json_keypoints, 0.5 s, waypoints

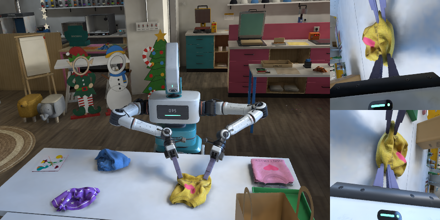R 528 89 803, 65 37 -66, 71 0 70, 9. L 532 226 806, 66 -34 -67, -71 1 -71, 15. Base. Camera 1930 280 1725, -92 -17 -35, -17 99 -4
{"right": {"points": [449.1, 44.0, 882.0, 517.4, 89.0, 793.1, 537.8, 88.9, 813.3]}, "left": {"points": [452.5, 266.7, 885.9, 519.7, 225.9, 793.6, 544.6, 225.7, 818.6]}, "base": [0.0, 0.0, 0.000]}

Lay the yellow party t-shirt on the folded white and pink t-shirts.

{"right": {"points": [450.6, 43.2, 889.3, 518.2, 88.7, 800.1, 538.0, 88.5, 819.3]}, "left": {"points": [454.1, 267.4, 893.6, 522.8, 226.3, 803.2, 542.4, 226.1, 822.3]}, "base": [-0.1, 0.0, 0.000]}
